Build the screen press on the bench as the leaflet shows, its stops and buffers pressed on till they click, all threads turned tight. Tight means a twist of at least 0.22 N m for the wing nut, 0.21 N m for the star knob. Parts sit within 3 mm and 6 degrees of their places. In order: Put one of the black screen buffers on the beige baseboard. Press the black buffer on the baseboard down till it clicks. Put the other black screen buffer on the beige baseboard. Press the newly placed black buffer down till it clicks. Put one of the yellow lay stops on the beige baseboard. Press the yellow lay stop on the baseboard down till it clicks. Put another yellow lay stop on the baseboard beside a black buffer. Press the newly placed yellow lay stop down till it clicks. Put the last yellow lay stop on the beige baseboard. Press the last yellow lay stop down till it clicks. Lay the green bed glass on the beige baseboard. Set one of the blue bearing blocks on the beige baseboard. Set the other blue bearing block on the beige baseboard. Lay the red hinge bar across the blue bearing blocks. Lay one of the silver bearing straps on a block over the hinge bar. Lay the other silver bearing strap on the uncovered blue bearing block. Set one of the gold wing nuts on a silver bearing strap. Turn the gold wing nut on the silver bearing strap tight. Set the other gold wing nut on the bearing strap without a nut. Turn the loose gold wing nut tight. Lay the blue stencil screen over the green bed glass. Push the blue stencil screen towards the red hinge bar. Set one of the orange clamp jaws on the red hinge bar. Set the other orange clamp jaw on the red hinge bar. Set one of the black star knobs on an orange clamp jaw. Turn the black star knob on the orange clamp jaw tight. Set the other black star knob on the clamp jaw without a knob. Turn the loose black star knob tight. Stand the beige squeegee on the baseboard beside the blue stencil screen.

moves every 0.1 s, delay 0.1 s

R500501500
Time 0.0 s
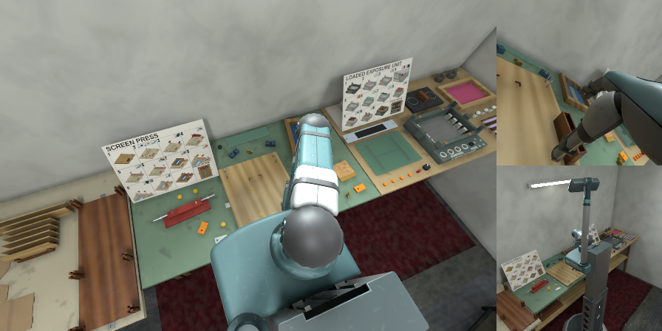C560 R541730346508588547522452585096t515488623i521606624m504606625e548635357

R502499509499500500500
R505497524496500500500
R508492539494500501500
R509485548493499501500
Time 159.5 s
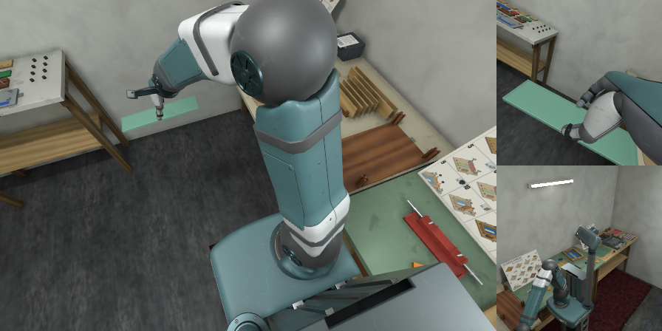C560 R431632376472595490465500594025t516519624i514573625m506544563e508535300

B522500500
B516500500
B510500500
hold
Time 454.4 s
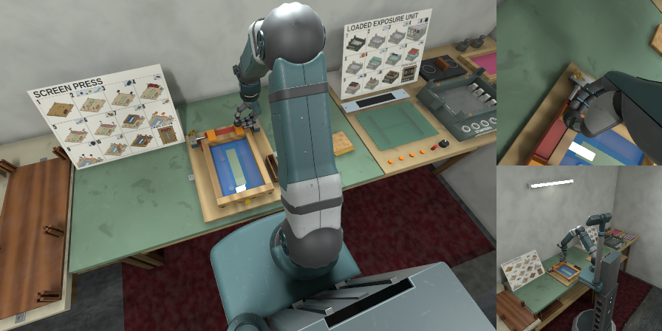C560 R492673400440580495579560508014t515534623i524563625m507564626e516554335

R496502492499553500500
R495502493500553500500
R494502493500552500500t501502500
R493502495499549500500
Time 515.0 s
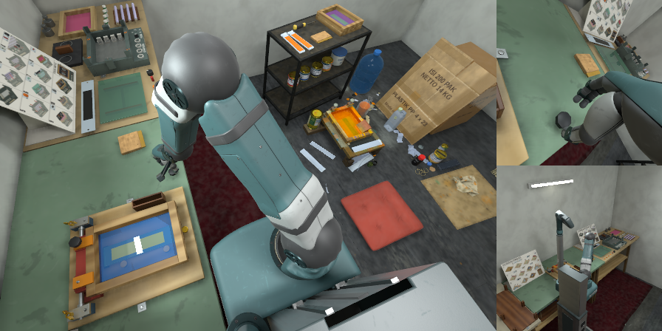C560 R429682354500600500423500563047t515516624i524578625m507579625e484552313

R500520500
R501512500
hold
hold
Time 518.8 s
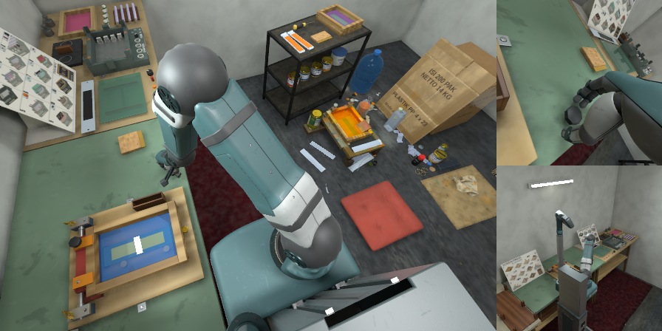C560 R429690354500600500423500563047t515516624i524578625m507579625e481557316

R500501500
Rt501505500i500495500m500495500
hold
Rm500495500
Rt500503500i500496500m500495500
Rt500503500i500496500m500495500
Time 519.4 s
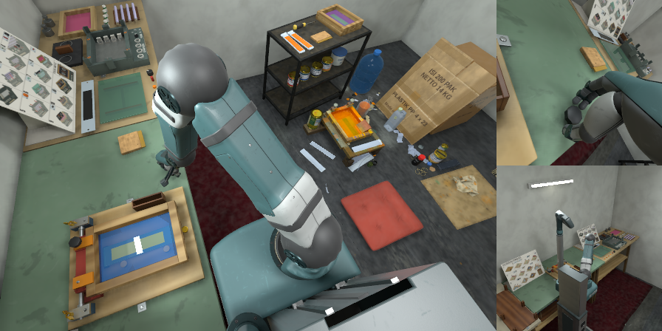C560 R429690354500600500423500563039t515520624i524573625m507574625e481558316

Ri500496500m500495500
Rt500503500i500496500m500495500
Rt500503500i500496500m500495500
Rt500503500i500496500m500495500
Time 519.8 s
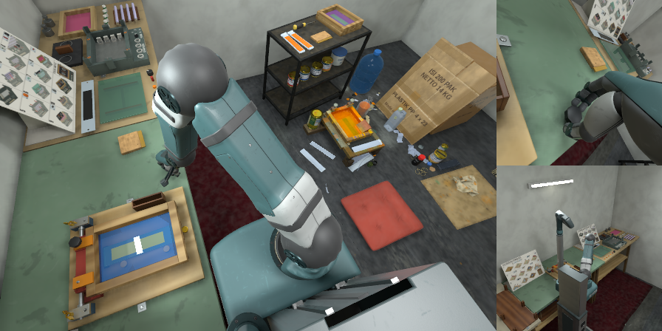C560 R429690354500600500423500563030t515523624i524569625m507568625e481557316

Rt500498500i500496500m499500500
Rt499500500i499500500m500499499
Rt500505499i499499500m500498499
Rt501509499m500496499
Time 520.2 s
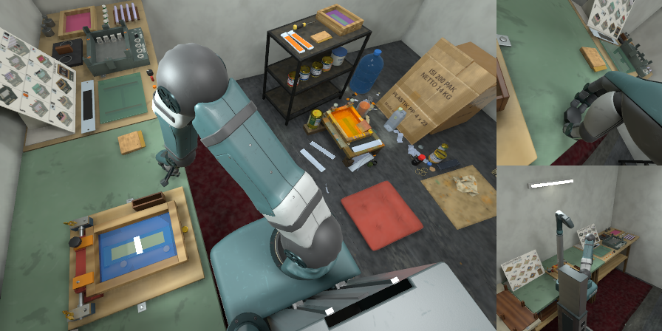C560 R429690354500600500423500563029t515522624i524566625m506566625e481557316

Rt501506499m500497499
Rt500505499i500498499m500496499
Ri500497499
Rt500505499
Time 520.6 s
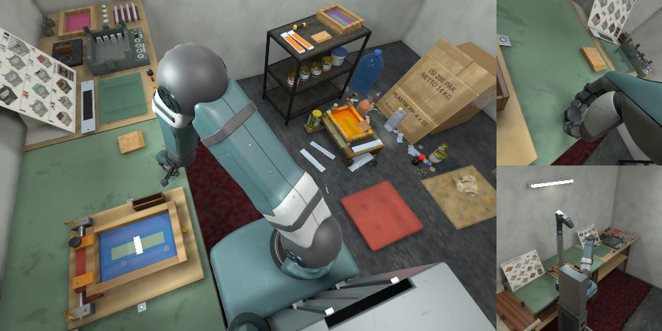C560 R429690354500600500423500563027t516524624i523566625m507565625e481557316

Rt500506499
hold
R500500500
R500491500
R499480498t500507499
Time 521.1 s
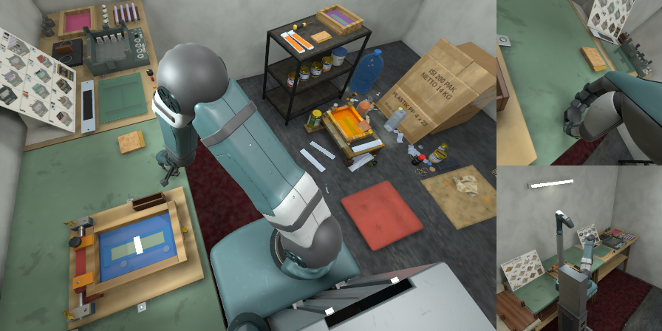C560 R429689354500600500423500563027t515524624i524566625m507565625e481557316

R495472489500498501500
R489471478500495500500
R482474465500491500500
R477479456500489500500m500496499
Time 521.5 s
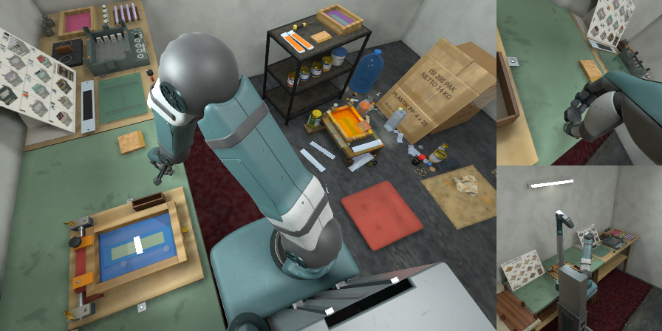C560 R426678348500600500420499559026t515524624i524566625m507565625e485550310

R474483451500488500500i500497499
R473486449500487500500
R473488447500487500500m499495498
R473489446499487500500
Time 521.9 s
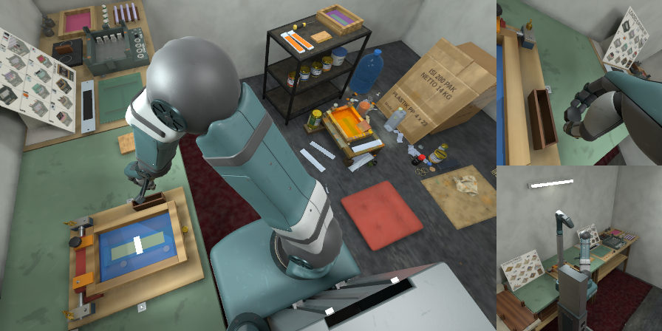C560 R416671329499600501410499544026t515524624i524566625m507565626e486545299

R472491446499487500500
R472492446499487500500
R472493446500487500500
R472494445500487500500
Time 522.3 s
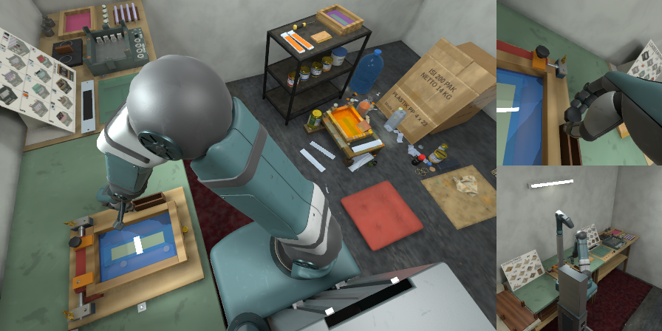C560 R405666308500600500404500527026t515524624i524565625m506564625e484544290

R472496445499488500500
R473497445499489500500
R473499445499489500500
R473501445500489500500
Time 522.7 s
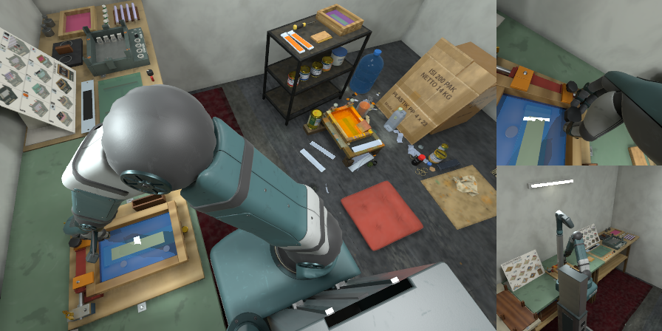C560 R394664286500600500400500510026t515524624i524565625m506564625e480545282

R473505447500489501500
R476508451500491501500
R482513462499493500500
R488516474499496500500
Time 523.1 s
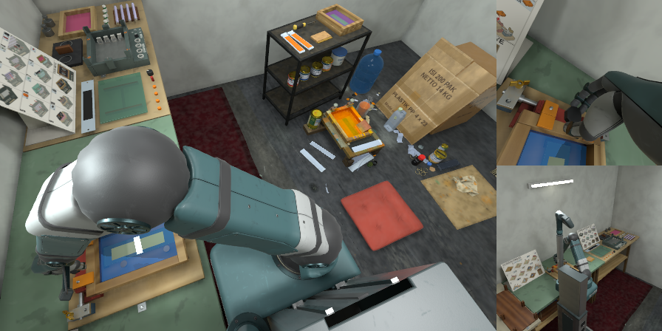C560 R383666266500600500400500495026t515524624i524565625m506564625e474550274

R494512487
R499505495500499501500
hold
hold
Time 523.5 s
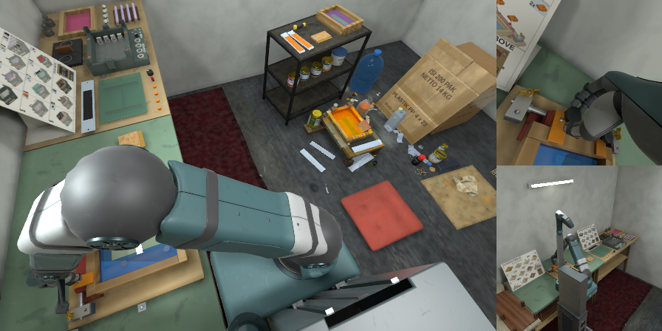C560 R381670261500600500400500492026t515524624i524565625m506564625e470554272

hold
hold
R501504498499501500500
R501507497
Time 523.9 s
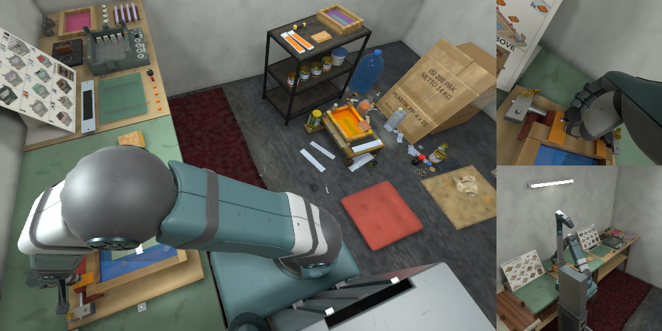C560 R381670261500600500400500492026t515524624i524565625m506564625e470554271

R500509498
R500507499
R500505500
hold
